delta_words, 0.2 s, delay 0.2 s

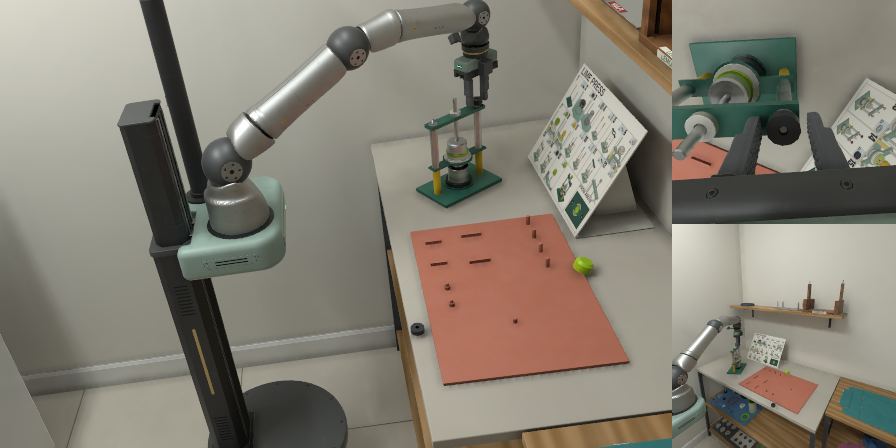R 261 847 1853, 0 100 0, 82 0 58, 40. Base. Camera 1086, -7 54 84, 99 13 0

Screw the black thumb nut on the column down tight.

R right 0 ccw 34 B500500500
